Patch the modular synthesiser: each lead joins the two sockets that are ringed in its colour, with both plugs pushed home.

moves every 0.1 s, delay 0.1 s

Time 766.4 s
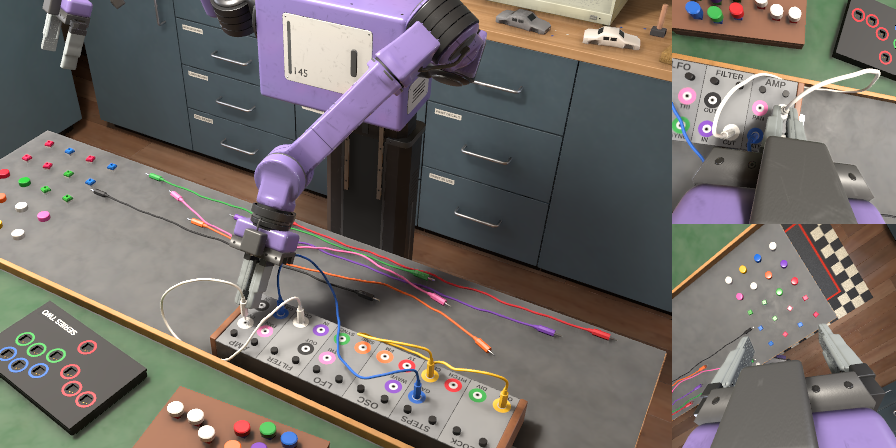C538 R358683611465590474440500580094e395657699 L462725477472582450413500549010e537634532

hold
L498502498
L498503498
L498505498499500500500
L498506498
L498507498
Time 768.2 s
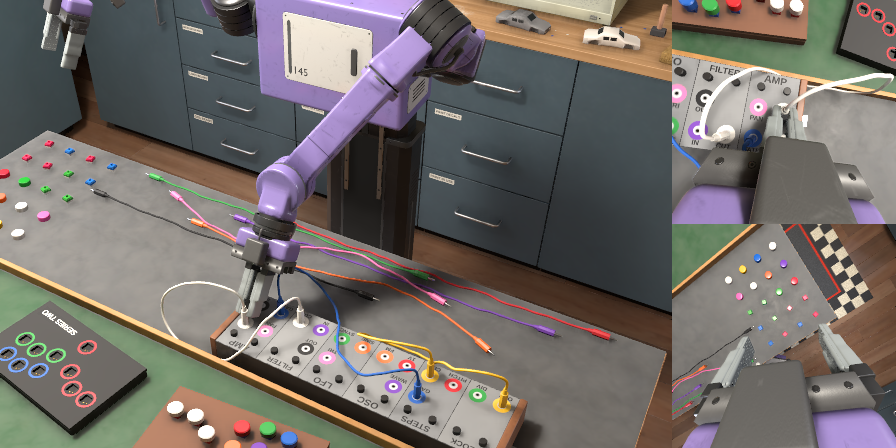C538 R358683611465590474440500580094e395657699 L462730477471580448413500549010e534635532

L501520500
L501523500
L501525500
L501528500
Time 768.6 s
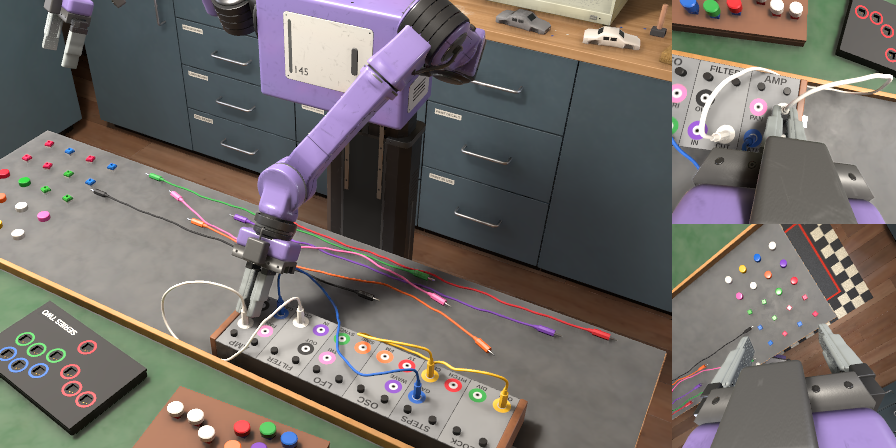C538 R358682612465590473440500580094e395657699 L462730477470579447413500549010e533635532

R498502494 L498504495501500500500
hold
hold
hold
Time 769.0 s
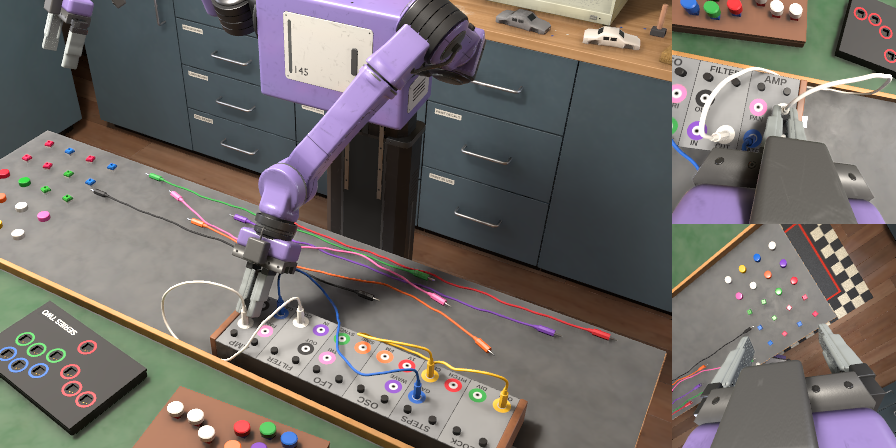C538 R358683611465590474440500580094e395657700 L462730477470579446413500549010e533635533

L498504495
R499501497
hold
L498502496
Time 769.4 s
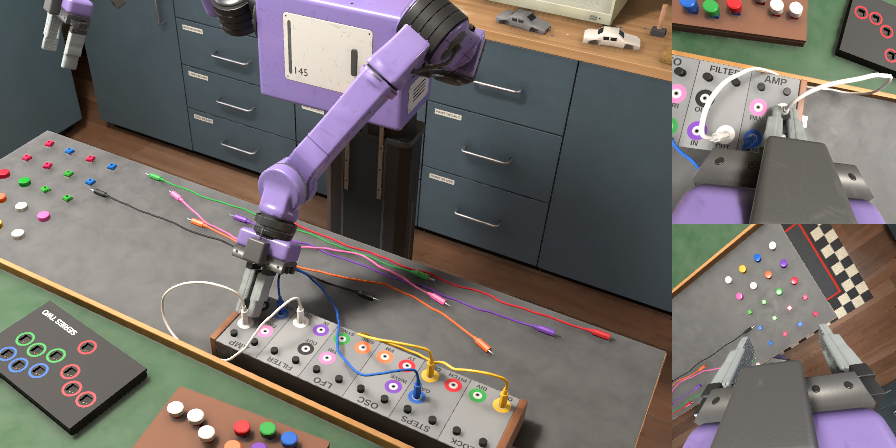C538 R358683611465590474440500580094e395657699 L462730477470579447413500549010e533635533

L497500497
L497499498
hold
hold
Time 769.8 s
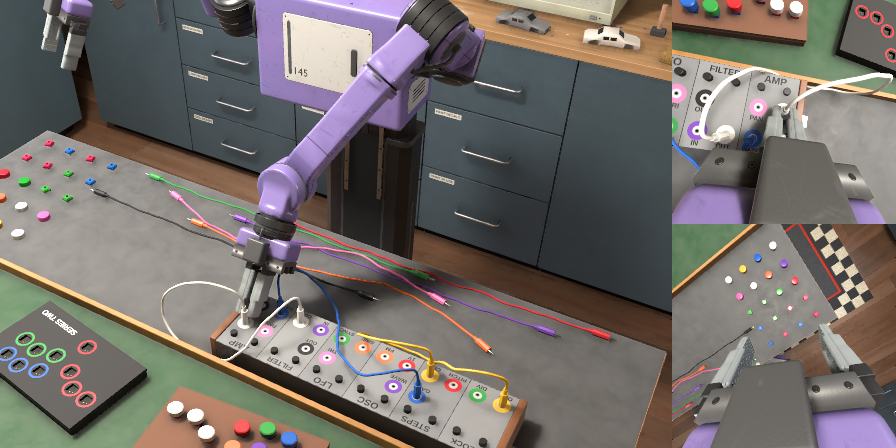C538 R358683611465590474440500580094e395657699 L462730477470579447413500549010e533634533

hold
L499501498500500500500
hold
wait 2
L498501498500500500510
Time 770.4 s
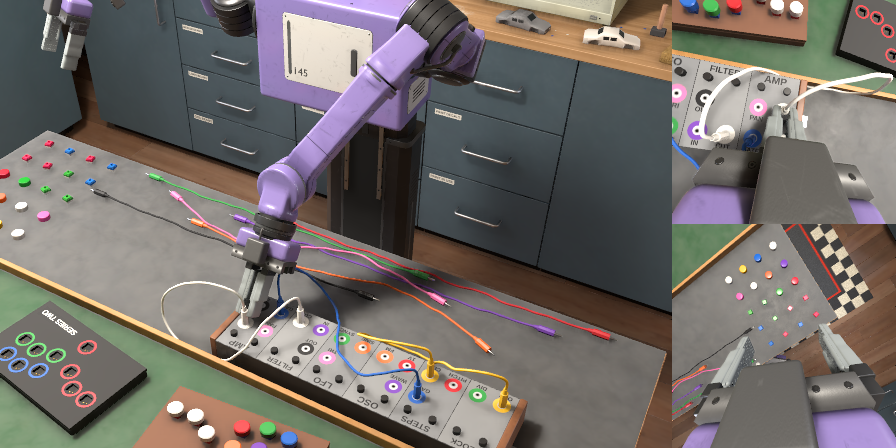C538 R358683611465590474440500580094e395657699 L462730477470579447413500549010e533634533

hold
L499500498
L501494501501504495500
L505486506503508488500
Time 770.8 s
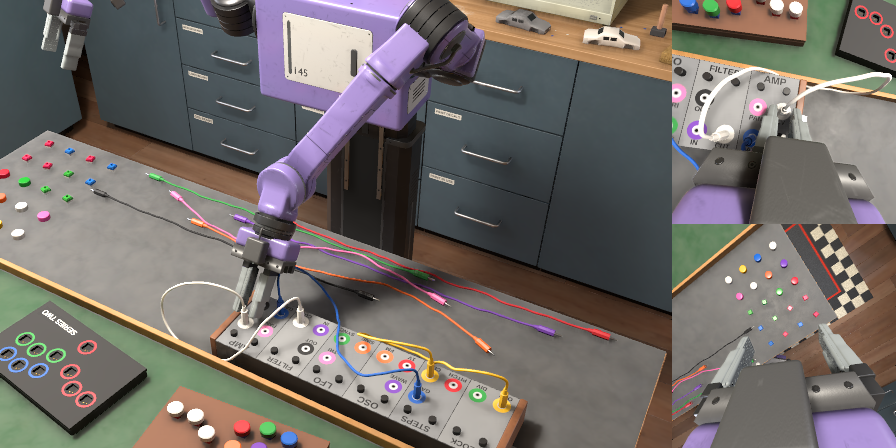C538 R358683611465590474440500580094e395657699 L462730477470579447413500549020e533634533

L508479512505512482500
L511475516506515479500
L512475518507516479500
L513475518507516479500e522485507
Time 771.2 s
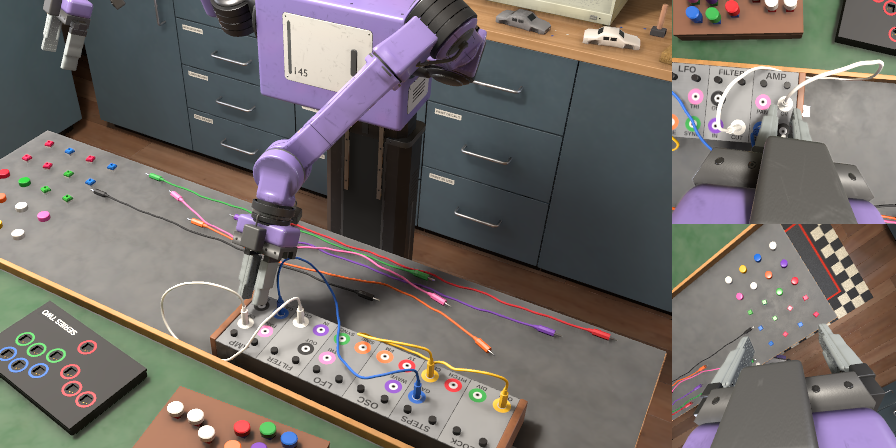C538 R358683611465590474440500580094e395657699 L464724480478585452419511558020e537632533

L514476518506515479500e518485508
L515477518506515478500
L516478518506515478500
L517478519506515478500
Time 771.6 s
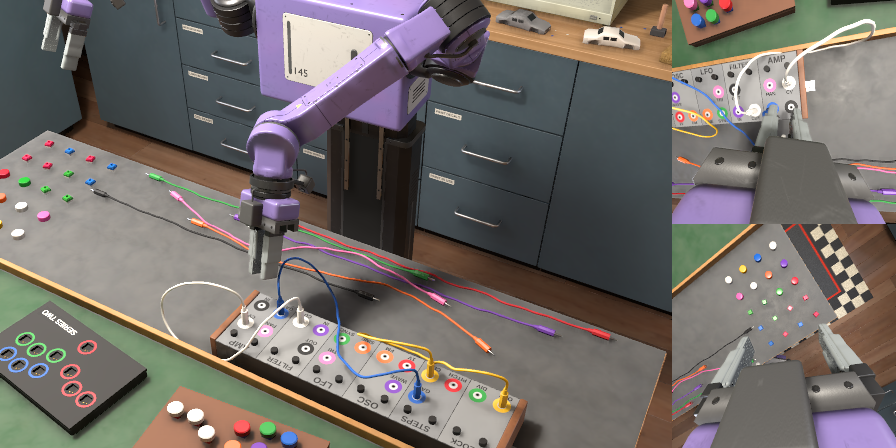C538 R358683611465590474440500580094e395657699 L469716487491592461434523572020e541630534

L518481519506515478500
L519483520506515478500
L521487520506515478500
L523490520506515478500
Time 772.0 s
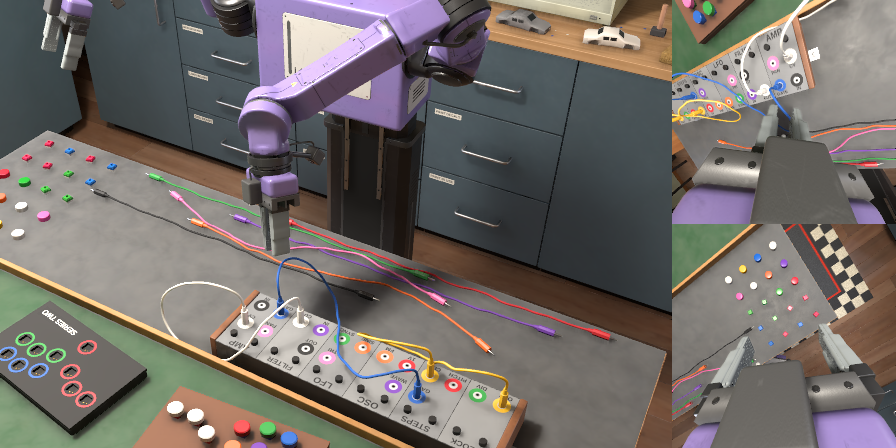C538 R358683611465590474440500580094e395657699 L475709493507594468454532583020e541627536

L525495519506515478500e505486512
L526499518506515478500e504488511
L526505517506515478500e502490509
L525509516506515478500e500491509
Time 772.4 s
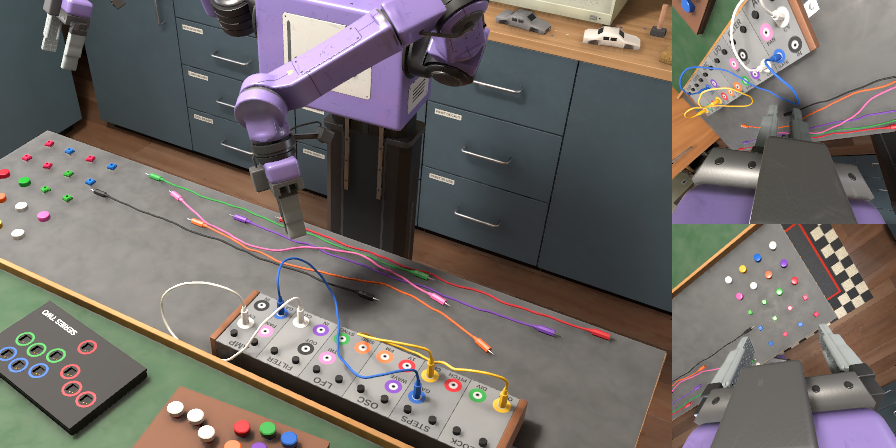C538 R358683611465590474440500580094e395657699 L483706500524593471477534591020e541625538

L524514514506514478500e497493507
L522518512506514478500
L520522510506515478500
L518525508506515478500
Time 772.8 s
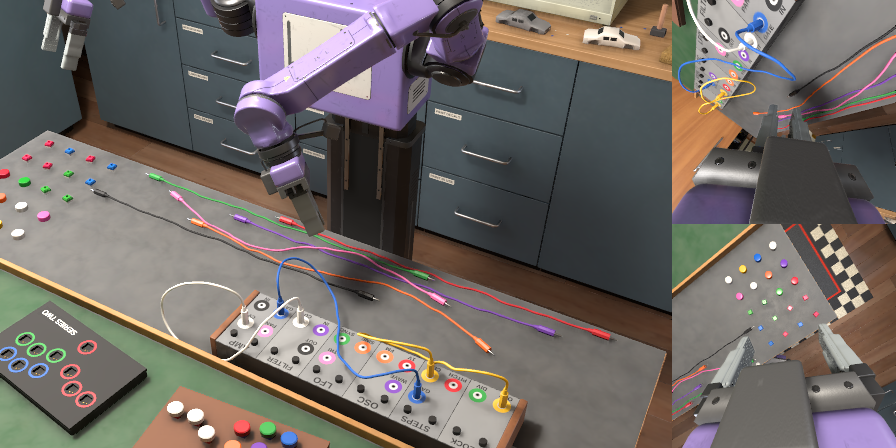C538 R358683611465590474440500580094e395657699 L491709505541587472500531595020e538625539

L516527505505515479500
L514529503505515479500
L511531501506515479500e480512499
L509532500506515478500e477515498
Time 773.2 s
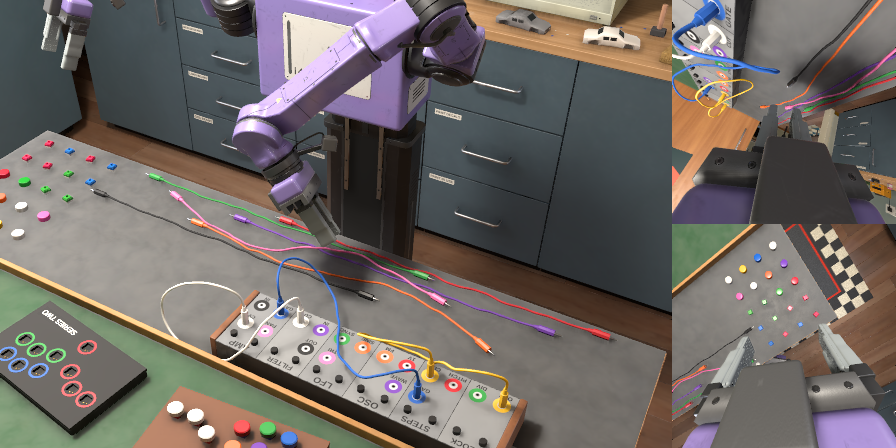C538 R358683611465590474440500580094e395657699 L497717508555577469523522595020e531629538

L506533499506515479500e476518498
L505533498506515479500e475519500
L503531498505512483500e479517501
L503527497503509487500e484514501
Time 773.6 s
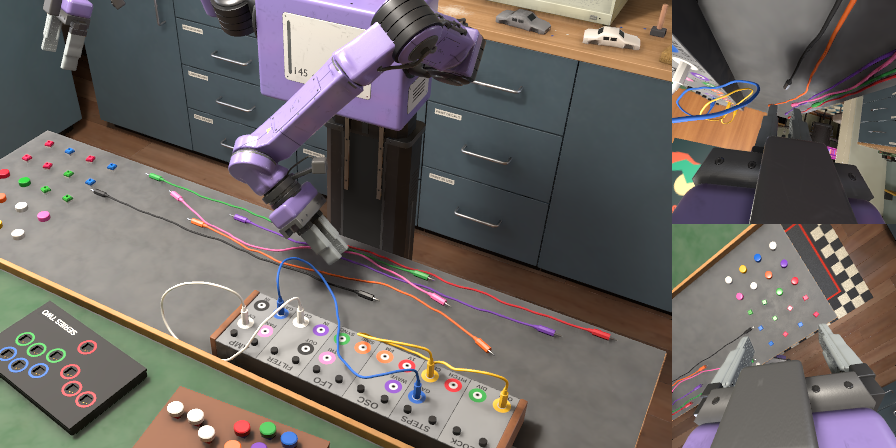C538 R358683611465590474440500580094e395657699 L499727508567565463542508590020e522637536

L501519497502506492500
hold
hold
hold
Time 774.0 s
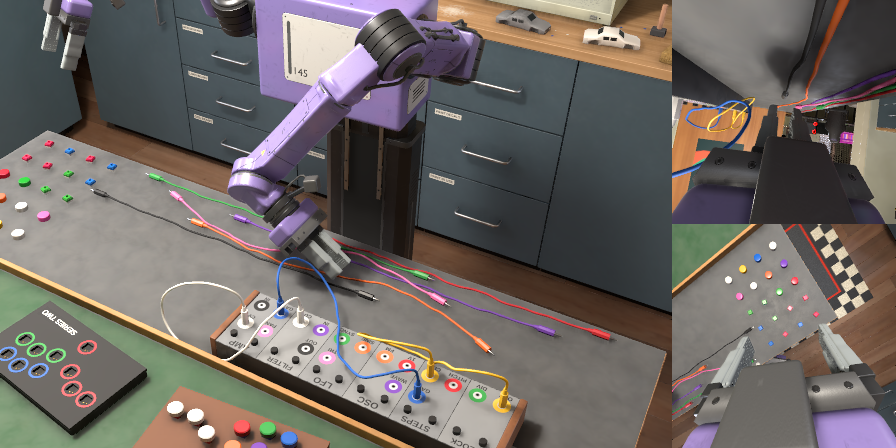C538 R358683611465590474440500580094e395657699 L501733508571558459550499587020e517643535

hold
hold
hold
L499503499
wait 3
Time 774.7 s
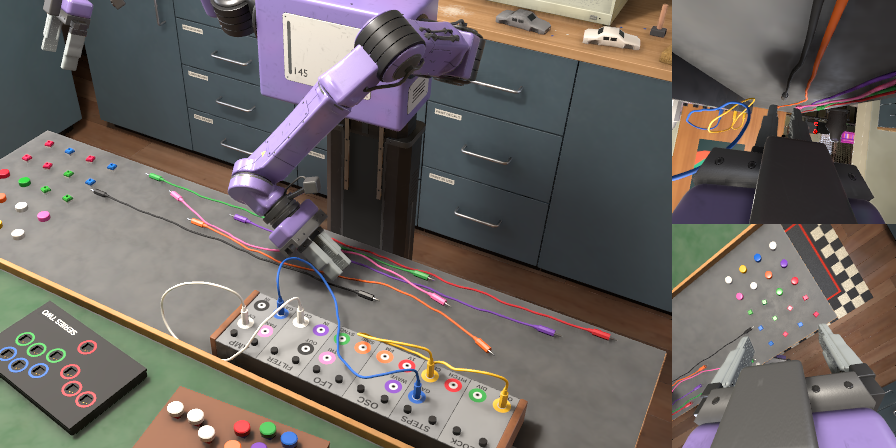C538 R358683611465590474440500580094e395657699 L501734508571558459550499586020e517643535

L512507491500499500500
L525511485499498500500
L531516482
L526518484e519497491
L516518489
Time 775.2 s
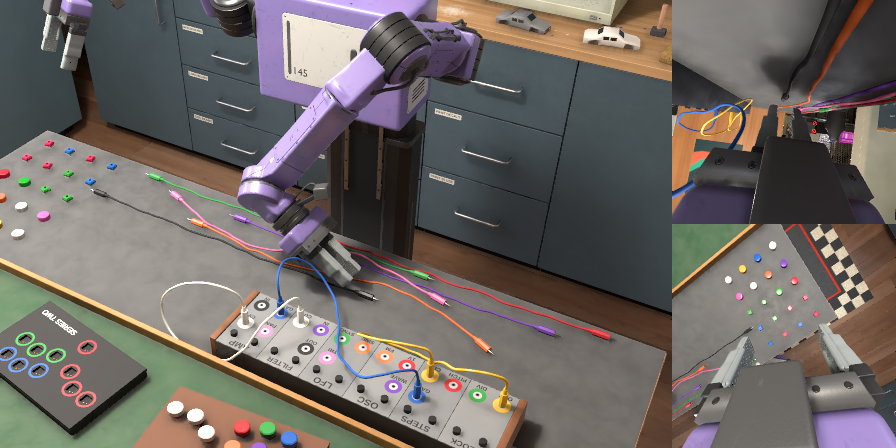C538 R358683611465590474440500580094e395657699 L506736505572557460549500587020e520644533

L507517494
L502512497
L500508498
hold
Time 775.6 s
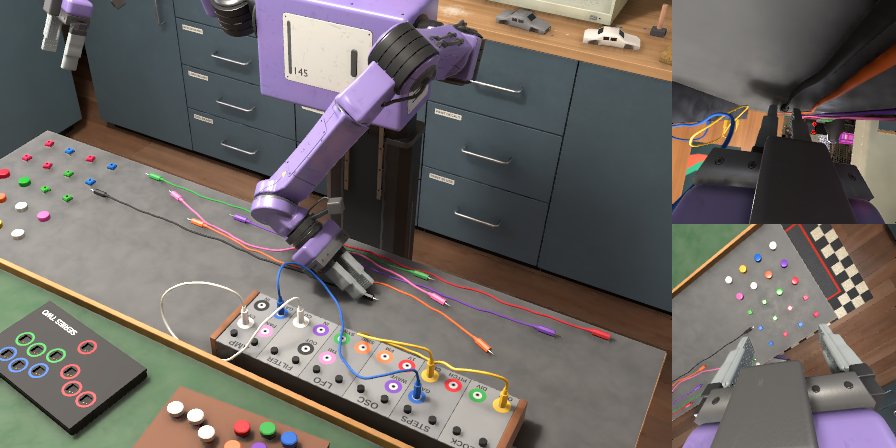C538 R358683611465590474440500580094e395657699 L511741502572557460549500587020e522647530

L499503499500500500480
hold
hold
hold
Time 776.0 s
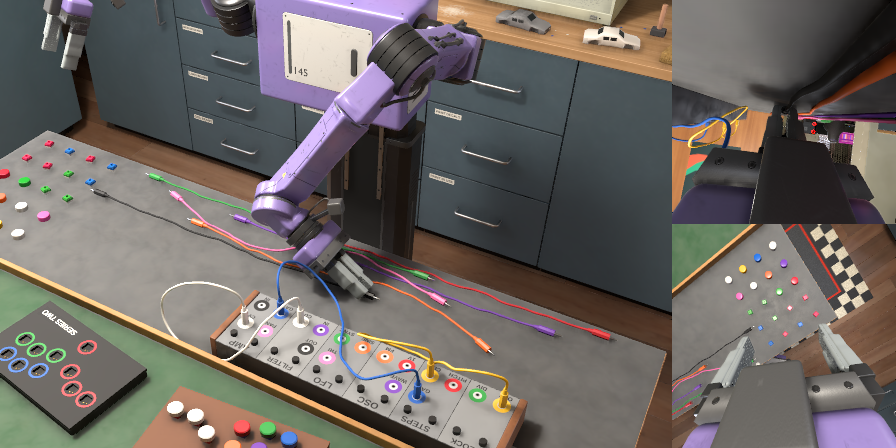C538 R358683611465590474440500580094e395657699 L511741503572557460549500587010e522647530

hold
L499503497
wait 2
L499493498499494506500
L500483498497487511500
L500466499496482515500e530459508
L501455501496480516500e537454512
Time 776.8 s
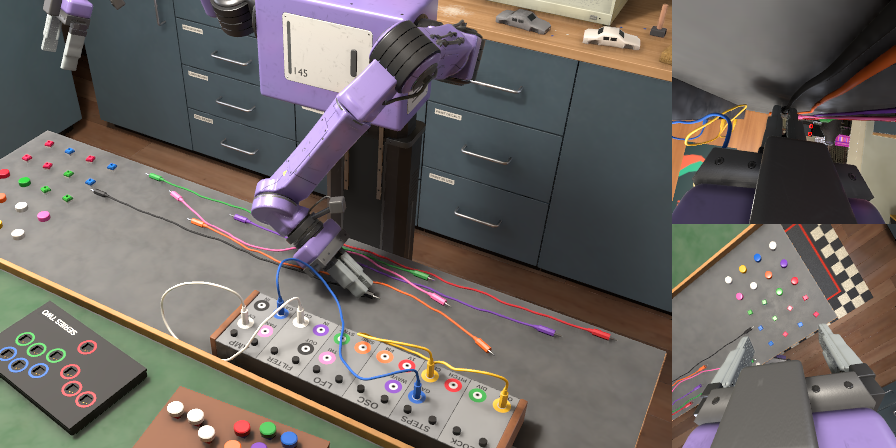C538 R358683611465590474440500580094e395657699 L511739502571560463544503590010e524645531

L500445501496480516500e542450517
L500441501496480517500e544450521
L500439500496480517500e546452525
L500438500497480518500e548456527
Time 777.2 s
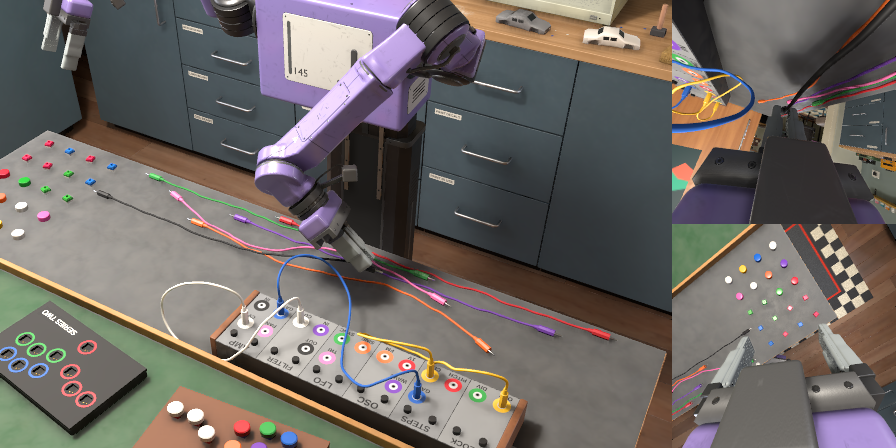C538 R358683611465590474440500580094e395657699 L511723503566571474522514596010e535633534

L500438500497481518500e549460530
L500438500497482519500e549464531
L499438498497483519500e547469532
L497440495496483520500e544474531
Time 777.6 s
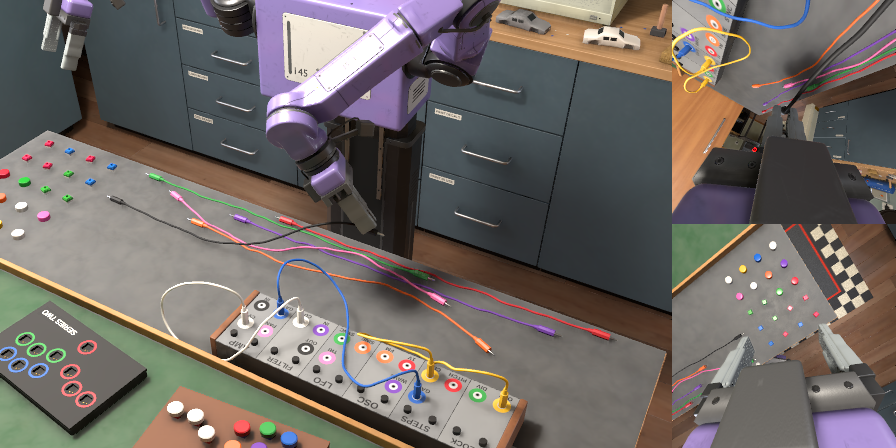C538 R358683611465590474440500580094e395657699 L512703503554583484498520598010e548622540

L492445485496484520500e535482525
L485452473495484520500e525489516
L477466460495484520500
L472480451494485521500
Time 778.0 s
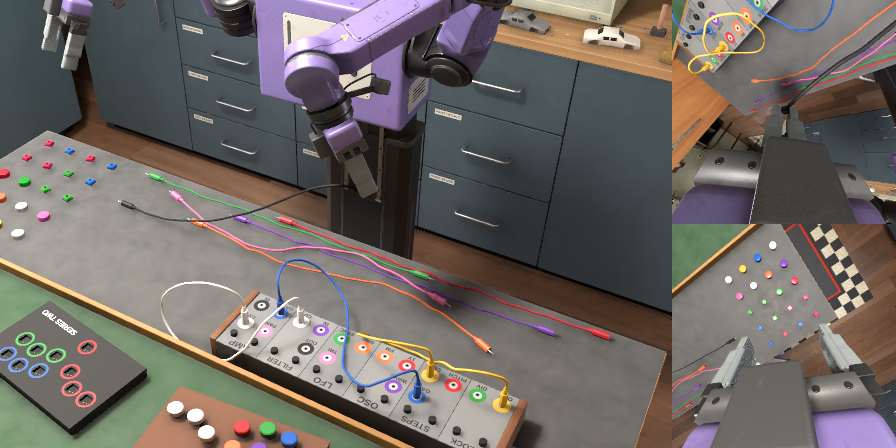C538 R358683611465590474440500580094e395657699 L510684501537592488475522594010e557617546

L468495445493485521500
L467506444492486521500
L467518445491486521500e503514485
L469529448491486521500
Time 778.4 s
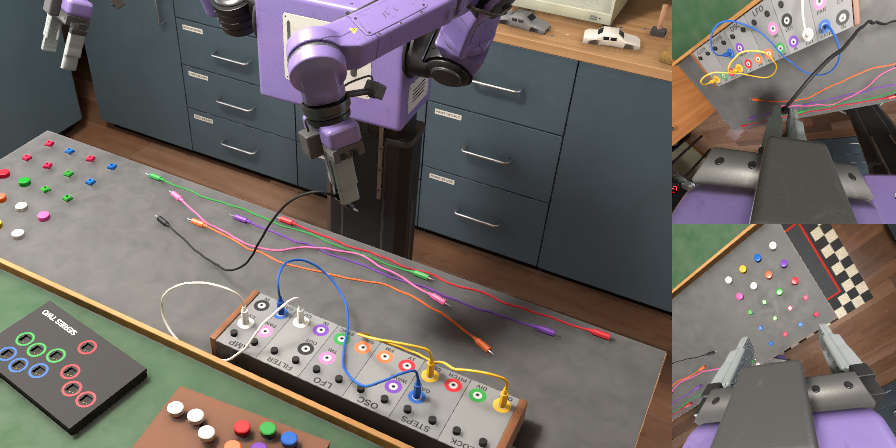C538 R358683611465590474440500580094e395657699 L501679485517598487455520587010e554620542

L472540454490486521500
L476550460489486521500
L481557468489486521500
L484562475489486521500
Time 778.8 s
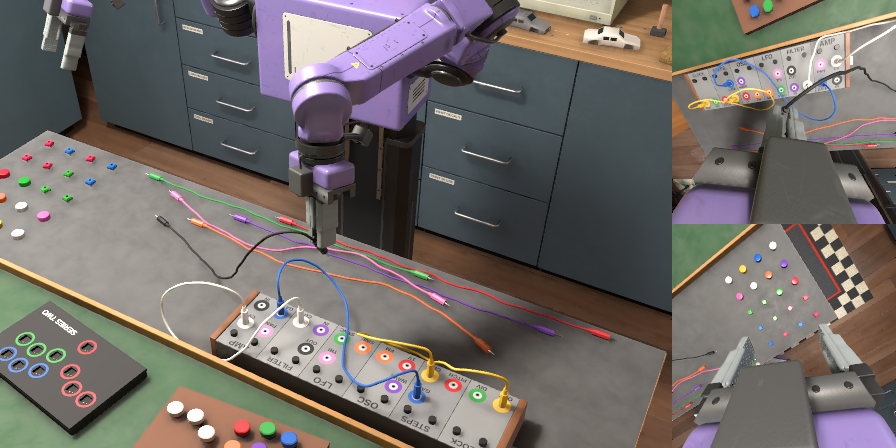C538 R358683611465590474440500580094e395657700 L492690470498598478437516576010e552627535

L488564482489486520500e520504498
L490564487488486520500e514500501
L493559492488485519500e505493506
L494551495489486519500e491484512
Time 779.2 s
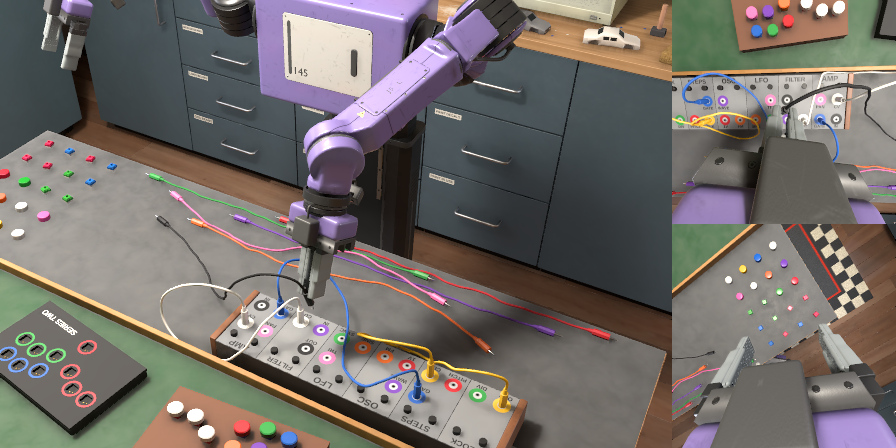C538 R358683611465590474440500580094e395657699 L488709463482592464423510563010e555632532

L495538498491488515500e482480515
L497527500494492511500e480479516
L498516500e486482515
hold
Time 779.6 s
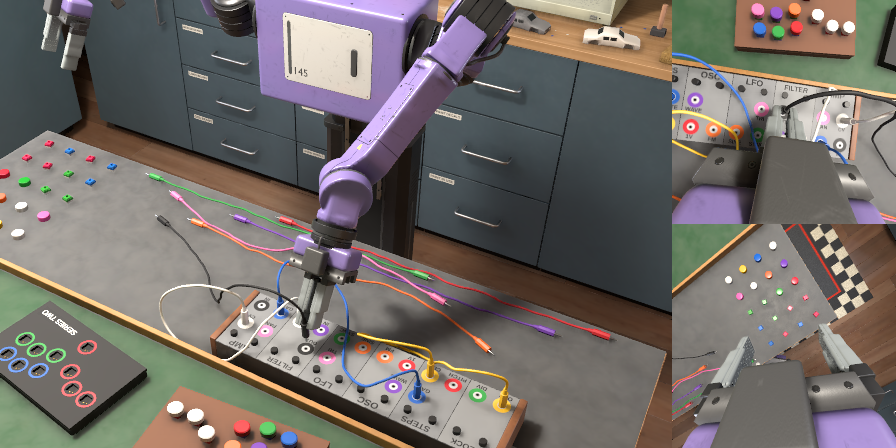C538 R358683611465590474440500580094e395657699 L487722462473583451414502550010e550630533

hold
L498502498
hold
hold
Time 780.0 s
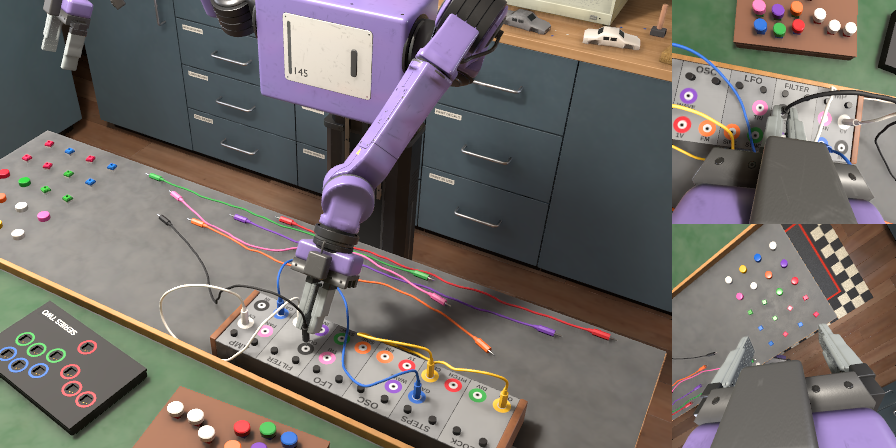C538 R358683611465590474440500580094e395657699 L487724463472582450413500549010e548630533

L498503498
L498504498
L498506497
L498507497
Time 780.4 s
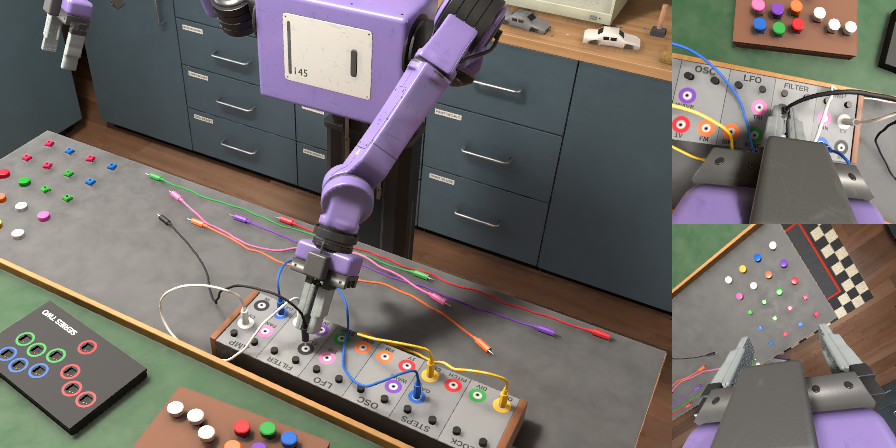C538 R358683611465590474440500580094e395657699 L487725463472582450413500549010e547630533

L498507497
L498507497
L498508498
L498509498
